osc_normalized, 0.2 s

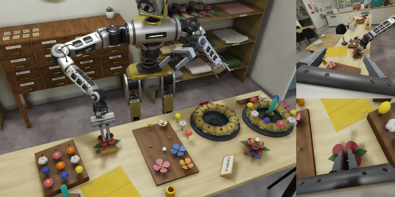R 475 -343 86, 52 4 -85, 9 -100 1, 14. L 387 -12 391, 47 -83 -29, -86 -36 -37, 110. Base. Camera 1310 -348 975, -76 19 -62, 24 97 0

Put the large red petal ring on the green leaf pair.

[-0.002, 0.002, -0.025, 0.000, 0.000, 0.000, 0.81, 0.000, 0.000, 0.000, 0.000, 0.000, 0.000, -1.00, 0.000, 0.000, 0.000]
